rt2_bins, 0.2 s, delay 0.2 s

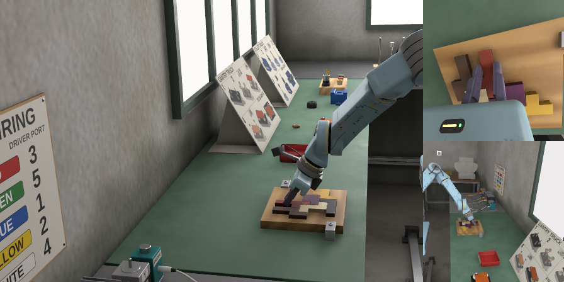R 526 196 40, 53 -1 -85, -2 -100 0, 20. Base. Camera 344 1582 638, 25 -92 -30, -97 -25 -5

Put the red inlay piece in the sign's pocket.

0 128 127 128 128 128 128 132 128 128 128
